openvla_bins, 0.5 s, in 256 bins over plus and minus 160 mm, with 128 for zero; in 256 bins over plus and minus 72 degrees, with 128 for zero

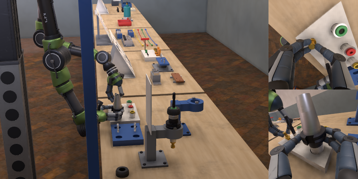R -89 105 2022, 77 -19 62, 63 38 -67, 51, tips 0 -36 145, 12 37 147, -12 28 145. L -102 55 2174, 1 94 33, 82 18 -55, 8, tips 0 12 145, 12 -13 146, -12 -12 146. Base. Camera 1640, -1 -94 -33

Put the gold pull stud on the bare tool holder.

128 127 129 128 143 133 73 128 128 128 128 128 128 128 128 128 128 116 124 128 128 128 0 128 128 128 128 128 128 128 128 128 128 128 128
